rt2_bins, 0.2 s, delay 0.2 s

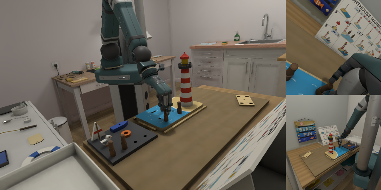R 412 423 946, 2 2 -100, 66 75 2, 11, tips 15 29 124, 16 63 126, 7 45 65. Base. Camera 1003 603 1239, -86 -39 -34, -37 92 -12

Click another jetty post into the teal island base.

0 128 128 128 128 128 128 231 128 128 128 129 128 127 128 127 129 128 128 128
